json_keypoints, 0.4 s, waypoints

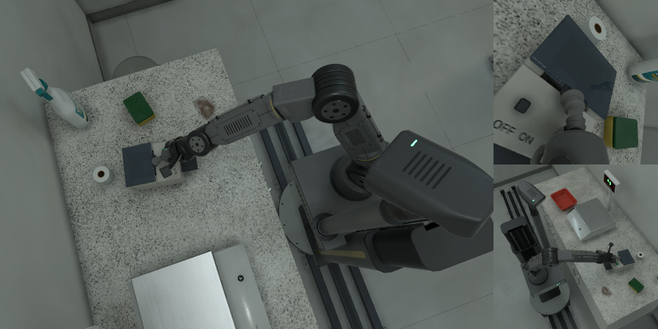R 282 591 992, 12 82 -57, 56 42 72, 40. Base. Camera -33 417 1983, 21 -8 -97, -33 -94 0
{"arm": {"points": [268.4, 493.0, 1059.6, 265.4, 578.5, 970.2, 299.1, 603.5, 1013.2]}, "base": [0.0, 0.0, 0.000]}

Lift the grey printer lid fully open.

{"arm": {"points": [269.8, 508.8, 1098.8, 266.7, 593.0, 1008.3, 300.6, 618.5, 1050.7]}, "base": [-0.4, 0.0, 0.000]}
